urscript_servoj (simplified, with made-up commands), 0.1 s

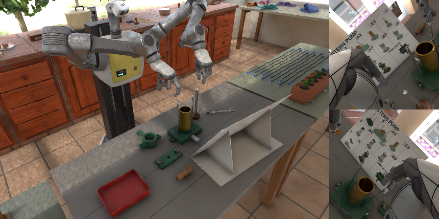R joints 117 60 -96 126 77 -62 83, 592 -62 253, -1 0 -100, 97 24 -1, 75, tips 11 5 134, 26 97 136, 6 96 136, -11 44 71. L joints 131 69 -122 128 77 -41 72, 604 153 238, 0 0 -100, -94 33 0, 16, tips 15 -28 134, 17 -74 136, 7 -47 76, -11 -44 70. Torso joints 596. Base. Camera 1269 -652 765, -63 53 -57, 65 76 -3
right: servoj([2.0398, 1.0537, -1.6754, 2.2027, 1.3457, -1.0819, 1.4567])
right: rq_move(71)
right: set_thumb([0.011, 0.005, 0.134])
right: set_index([0.026, 0.097, 0.136])
right: set_middle([0.006, 0.096, 0.136])
right: set_ring([-0.011, 0.044, 0.071])
left: servoj([2.2853, 1.2020, -2.1341, 2.2285, 1.3437, -0.7148, 1.2482])
left: rq_move(214)
left: set_thumb([0.015, -0.028, 0.134])
left: set_index([0.017, -0.074, 0.136])
left: set_middle([0.007, -0.047, 0.076])
left: set_ring([-0.011, -0.044, 0.070])
set_torso([0.596])
set_base([0.000, 0.000, 0.0000])

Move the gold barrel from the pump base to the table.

right: servoj([2.0494, 0.9358, -1.6844, 2.1834, 1.3117, -1.1829, 1.6822])
right: rq_move(70)
right: set_ring([-0.011, 0.044, 0.070])
left: servoj([2.2846, 1.2536, -2.1202, 2.1951, 1.5093, -0.6362, 0.9174])
left: rq_move(215)
left: set_thumb([0.015, -0.027, 0.134])
left: set_middle([0.006, -0.047, 0.078])
left: set_ring([-0.011, -0.043, 0.071])
